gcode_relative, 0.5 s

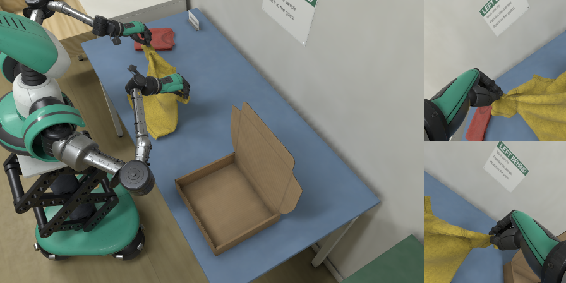R 528 -159 233, 40 1 -91, 91 0 40, 0, tips 14 41 125, 23 53 126, 3 52 126, -12 47 122, -28 49 109. L 532 171 243, 40 0 -92, -92 1 -40, 0, tips 14 -45 124, 26 -47 124, 3 -53 127, -13 -47 122, -27 -49 109. Base. Camera 133 -1047 1194, 31 52 -80, 86 -50 1

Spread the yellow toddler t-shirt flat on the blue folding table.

T1 G91 G1 X53.0 Y-0.9 Z-46.5 A0.1 B-3.0 C0.0 S0.0
T2 G91 G1 X55.6 Y0.9 Z-46.9 A-0.2 B-2.8 C-0.1 S0.0
